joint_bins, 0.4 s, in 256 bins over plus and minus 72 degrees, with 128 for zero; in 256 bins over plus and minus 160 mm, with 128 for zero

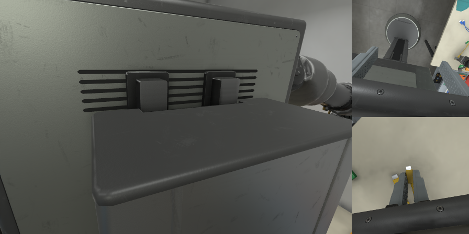R joints -37 79 -33 98 -37 -10 -65, 43 -556 42, -27 12 -95, 43 90 0, 11. L joints 162 -3 -103 112 -31 57 -130, 260 -60 639, 0 0 -100, 0 -100 0, 110. Torso joints 912. Base. Camera -210 85 653, 86 -39 -32, -41 -91 3

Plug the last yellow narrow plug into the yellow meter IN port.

121 165 121 154 160 134 182 0 128 128 128 128 128 128 128 255 128 128 128 128
